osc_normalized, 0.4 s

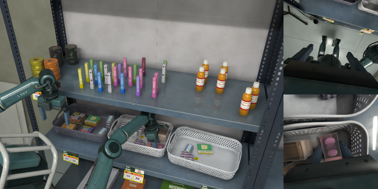R 634 -341 983, 2 -25 -97, -100 -10 1, 52. L 352 56 1264, 0 0 -100, 0 -100 0, 110. Camera -437 -603 1965, 82 27 -51, 31 -95 0

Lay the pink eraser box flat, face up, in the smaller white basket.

[0.040, 0.024, 0.112, 0.002, 0.001, -0.024, 0.14, 0.000, 0.000, 0.000, 0.000, 0.000, 0.000, -1.00]
